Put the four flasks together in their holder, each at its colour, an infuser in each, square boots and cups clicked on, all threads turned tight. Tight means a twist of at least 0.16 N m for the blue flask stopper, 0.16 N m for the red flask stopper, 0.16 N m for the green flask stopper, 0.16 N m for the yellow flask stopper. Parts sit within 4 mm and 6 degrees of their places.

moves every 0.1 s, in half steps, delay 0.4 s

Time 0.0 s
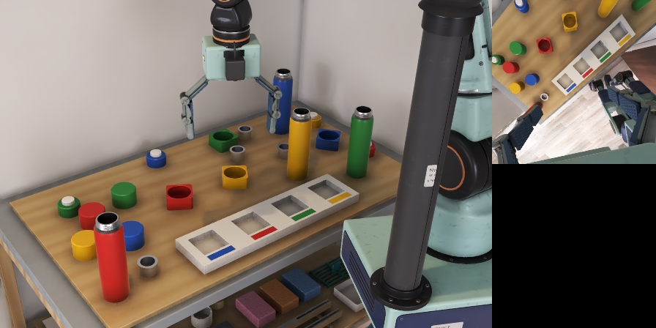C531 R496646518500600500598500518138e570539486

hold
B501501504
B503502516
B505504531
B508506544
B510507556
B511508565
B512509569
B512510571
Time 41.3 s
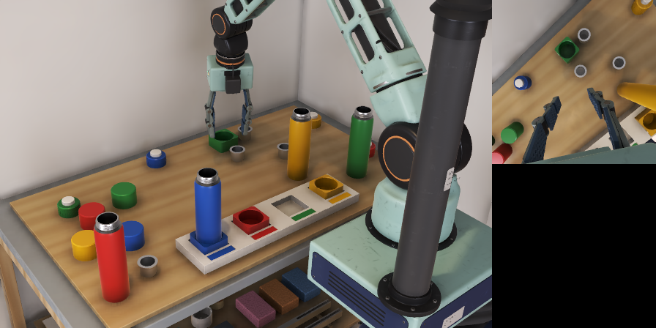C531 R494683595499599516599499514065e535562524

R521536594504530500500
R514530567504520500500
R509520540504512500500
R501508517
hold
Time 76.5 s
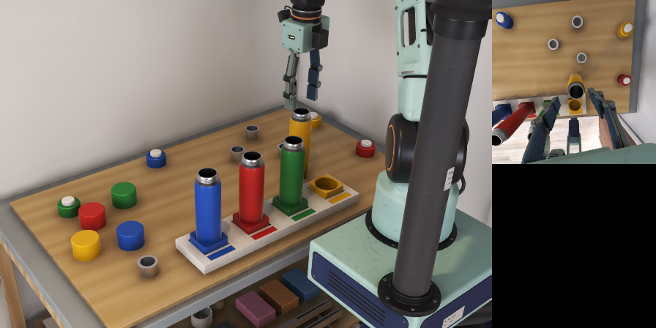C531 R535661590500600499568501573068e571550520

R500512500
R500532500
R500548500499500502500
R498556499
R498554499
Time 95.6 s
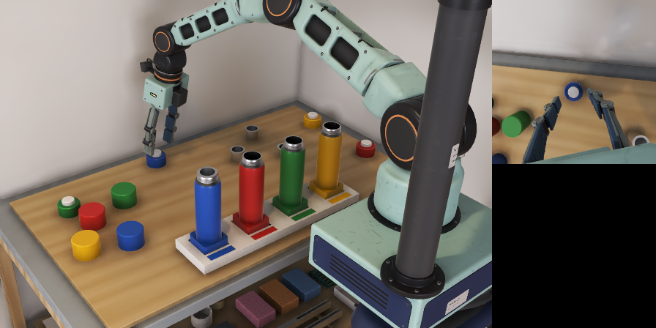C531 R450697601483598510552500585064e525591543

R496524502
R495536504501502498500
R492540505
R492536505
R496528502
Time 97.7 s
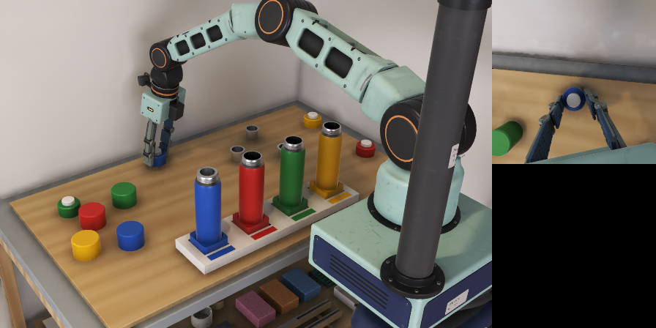C531 R448706602483598511553499585047e521599543

R537440408495440492500
R540444403493436491500
R540448403491434492500
R539450404489432491500
R539448404489430491500
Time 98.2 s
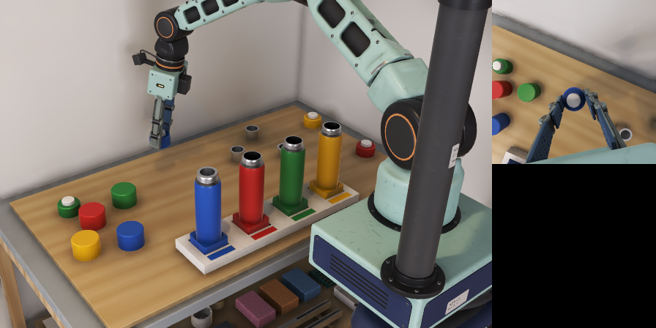C531 R454685588484599504519499598047e531579542

R537448403488430493500
R540450403488432493500
R540452403486432492500
R540456398485434493500e521480489
R541460396485438493500e521482489
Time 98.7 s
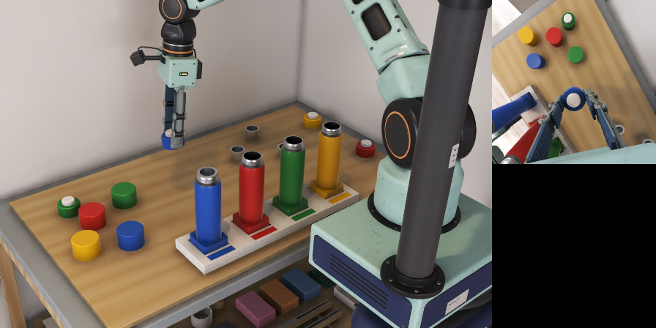C531 R465670562493599489457507590047e542564538

R543466397485442493500e515480486
R542472399487448495500e512480484
R535482414489460496500e508484486
R527494435490474497500
R514500464494486499500
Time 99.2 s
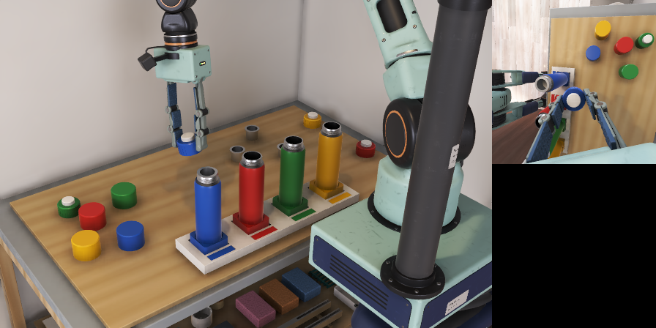C531 R475658534508597478414518548047e549555533

R504500486
R499500497498500499500
hold
hold
R500510500
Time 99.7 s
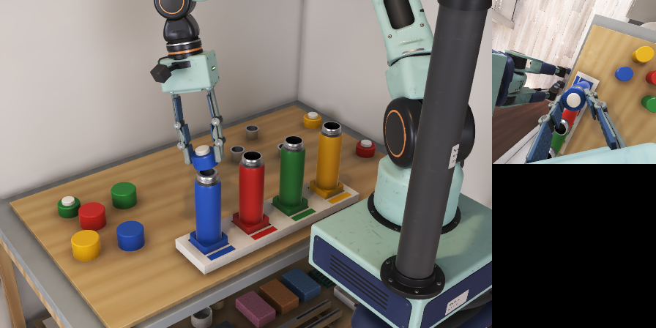C531 R483655517517595475405522521047e551551529

R500524500499500502500
R502524501
R507512500
R509506496502500508500
R509506496505500522500
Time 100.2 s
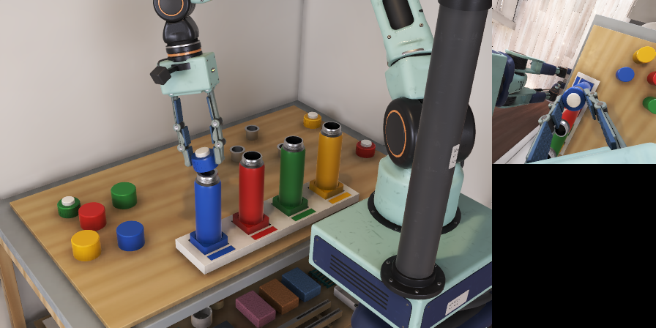C531 R483656517517595474405523521047e551552530

R507508500506500529500
R504508500504500528500
R500506500503500518500
hold
hold
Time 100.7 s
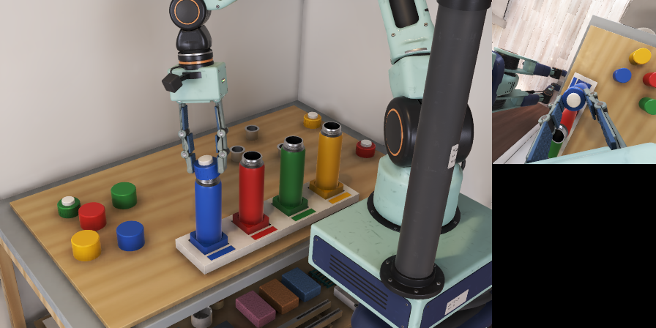C531 R484660517506597477403511521047e556550529

hold
R500502500
R500502500501500503510
hold
hold
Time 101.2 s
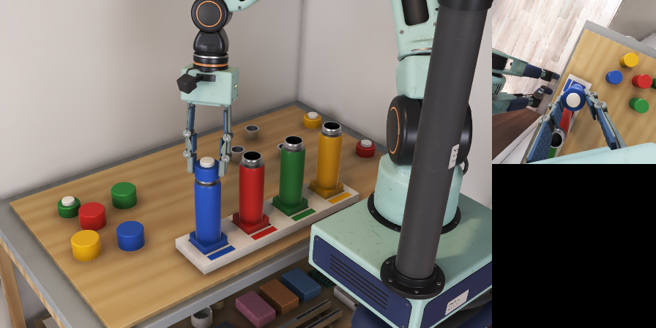C531 R484660517496598478402501521047e563547527

hold
R500500500503494499500
R500500500509480501500
R500500500520458502500
R499500497529430501500
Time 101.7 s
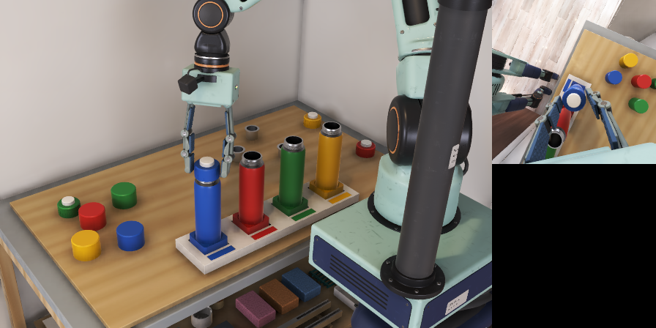C531 R484661517495598478402500521057e563547527

R499500497531428500500
R499500497517462499500
hold
R501500503500500500500
hold
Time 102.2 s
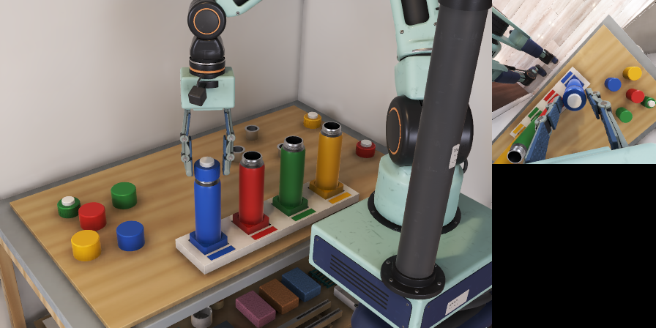C531 R484661516499600494402498481057e561545524

hold
R501500498500518500486
R499500497500540500500
R498500499500568500500
R497502501500594500500e486482466
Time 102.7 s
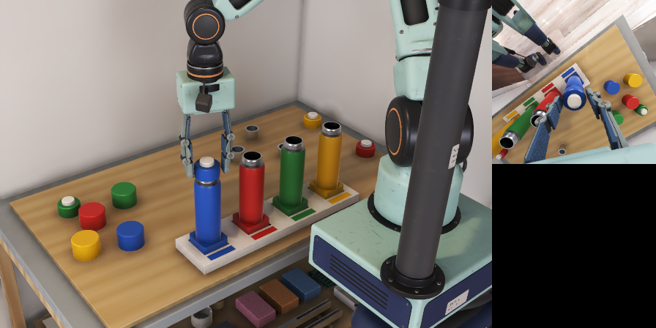C531 R484661516500600499404500472057e559543522

R498502499500606500500
R498502499500608500494
R500502500500606500500
R499502502500608500500
R499502502500608500500
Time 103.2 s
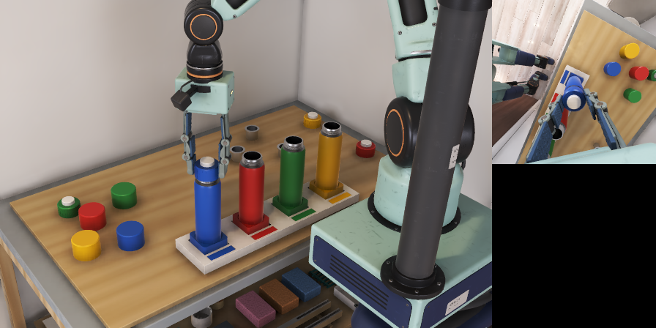C531 R484661516500600499405500530047e557540516

R499502502502608501500
R499502502502606501500
R499502502500608500500
R499502502500606500500
R499502502503608499500e491494483
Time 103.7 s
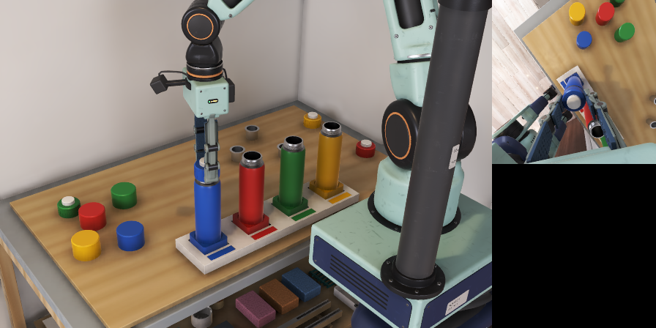C531 R484661516500600498476502597047e552536506

R499502502503608499500
R501502503502606501500
R501502503502606501500
R501502503501606498500
R501502503501608498500
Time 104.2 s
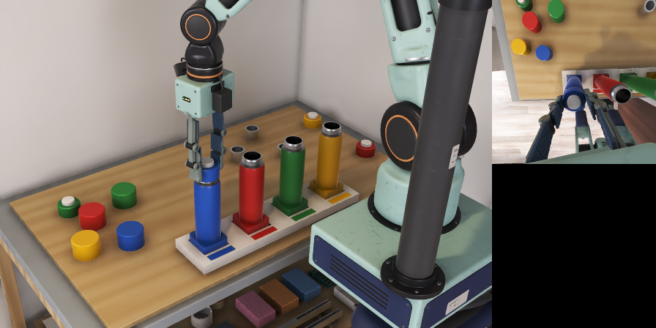C531 R484661516500600499570501571047e549534499

R502502501500608500500
R503502499502606501500
R503502499501608498500
R502502501501608498500
R502502501500608500500
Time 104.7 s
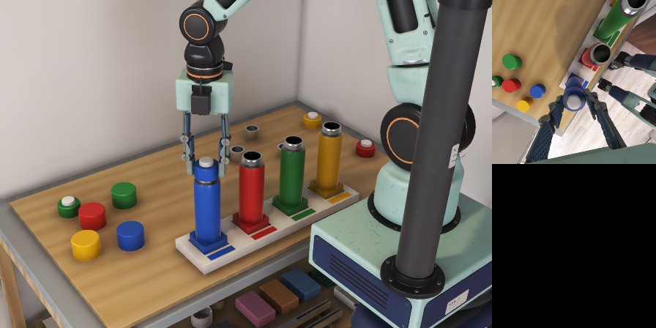C531 R484662517500600499597500478047e547533494

R503502499500606500500
R501502498501600498500
R500502500501562498500
hold
R502500501500504500500
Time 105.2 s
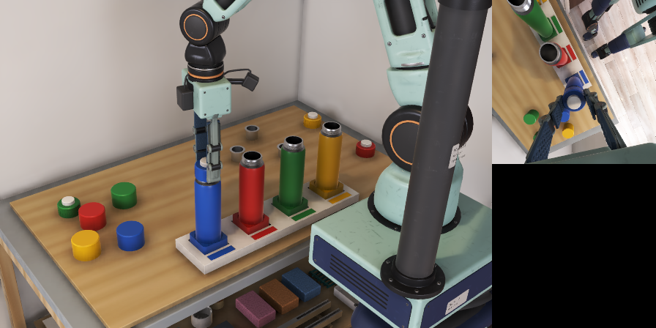C531 R485662517501600500532500405047e545532490

hold
hold
R500502500500482500510
R500500500500460500500
R497500501500430500500
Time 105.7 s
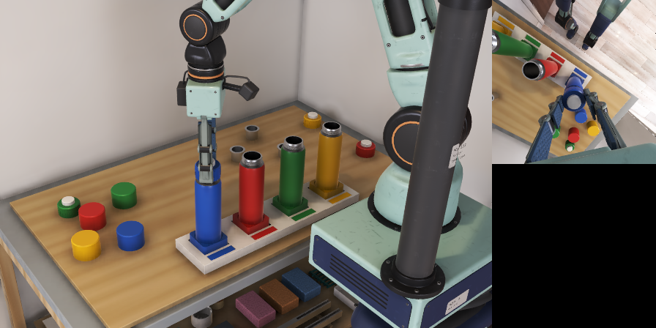C531 R485662517501600500494500400047e544532488

R497500501500404500500
R500500500500394500500e508502519
R500500500500392500500
R500500500500394500500
R500500500500392500500
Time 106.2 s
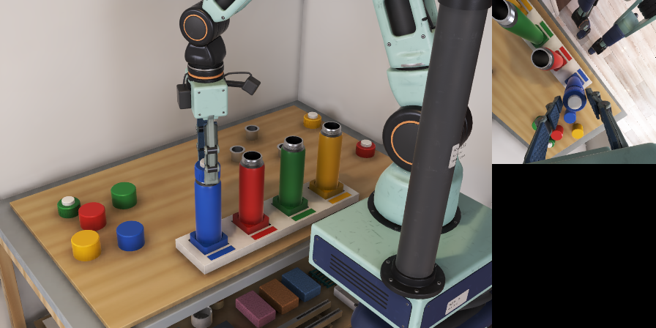C531 R485662517501600500533500406057e545532489

R500500500498392499500
R500500500498392499500
R500500500500394500500e509504520
R501500498500392500500
R500500500500394500500
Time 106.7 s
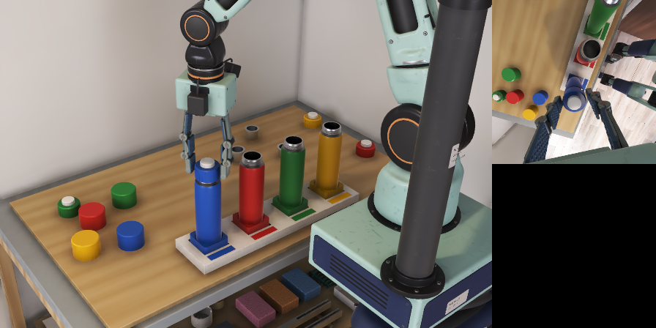C531 R485662516500600500598500480057e547533493

R497500501500392500500
R498500499498392499500
R500502500498392499500e511508528
R500502500500394500500
R500500500500394500500
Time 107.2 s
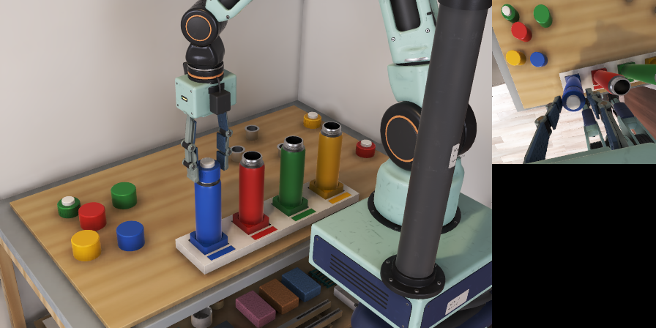C531 R485662516500600500569500572057e549533497

R501500498500392500500e514508532
R500500500500394500500
R500500500498394499500
R500500500498394499500
R500500500500394500500
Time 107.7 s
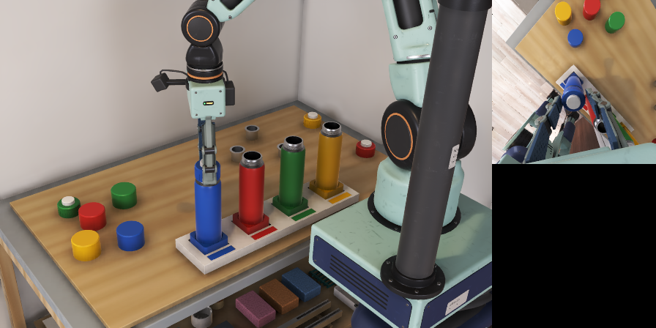C531 R484662516500600500474500596057e551535504

R500500500500392500500e518522544
R498500499499392502500
R499500502499400502500
R500500500500438500500
hold
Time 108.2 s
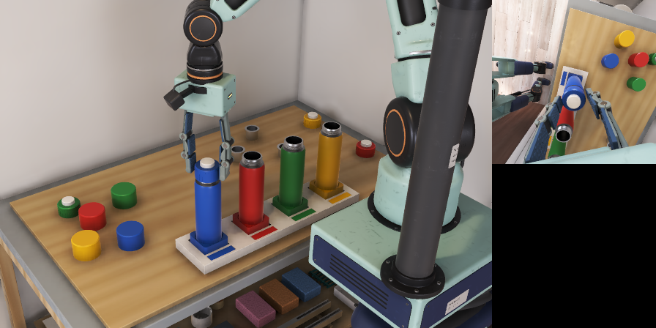C531 R484661516500600500404500528057e555539513

R500500500500498500500
R502500501500500500500
hold
R498500499500504500486
R498500499500518500500
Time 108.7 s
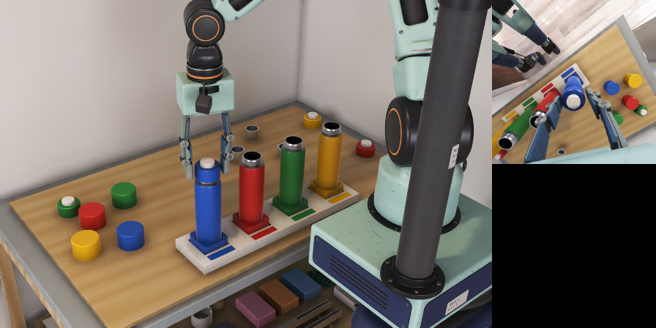C531 R484661516500600499404499471057e559544522

R500500500500538500500
R500500500500568500500
R500502500500594500500
R500502500498606499494
R499502502498608499500
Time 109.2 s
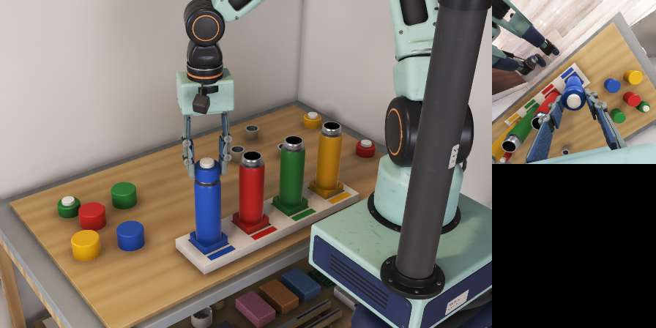C531 R484661516500600499402499480047e558543521

R499502502500608500500
R500502500500606500500e487488471
R500502500500608500500
R500502500500606500500
R500502500500606500500
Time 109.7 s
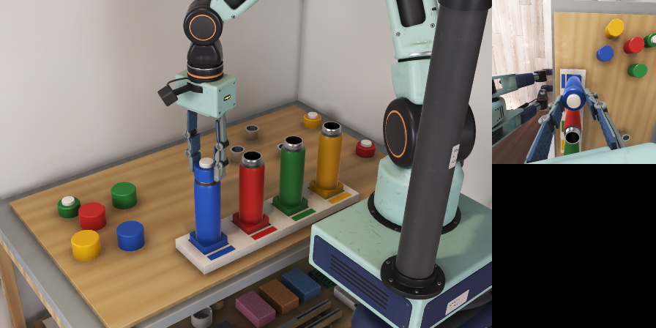C531 R484661516500600498424501565047e555538511

R502502501500606500500
R502502501500608500500
R502502501500606500500
R500502500500606500500
R500502500500606500500
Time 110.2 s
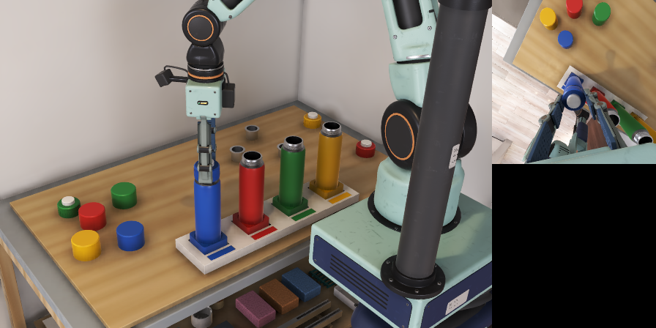C531 R484662516500600499517501599047e551535502

R500502500500608500500
R500502500500608500500
R500502500500608500500
R500502500501608498500
R500502500501608498500
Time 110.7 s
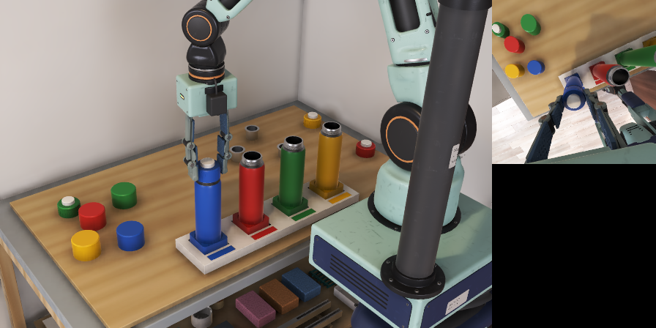C531 R485662516500600499593501537047e548533496

R500502500501606498500
R502502501500606500500
R500502500500608500500
R500502500501608498500
R500502500501600498500e494500494
